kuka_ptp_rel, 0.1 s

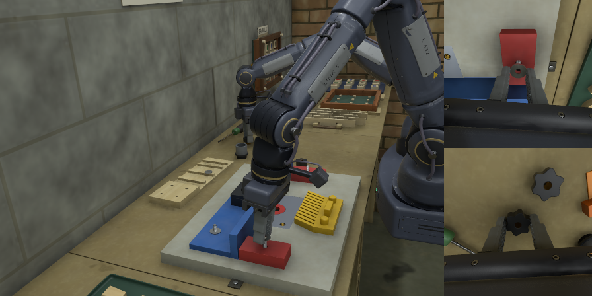R joints 6 61 19 57 -39 70 -17, 633 -189 25, 0 0 -100, -59 80 0, 34. L joints -10 22 -62 107 18 43 -65, 359 468 80, 14 -1 -99, 10 100 0, 22. Torso joints 521. Base. Camera 141 1087 503, 40 -85 -35, -91 -40 -6

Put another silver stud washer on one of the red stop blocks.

R: GRIP(0.0)
L: PTP_REL {A1 0.56, A2 0.29, A3 0.46, A4 0.08, A5 0.37, A6 -0.36, A7 -0.33}
L: GRIP(0.0)
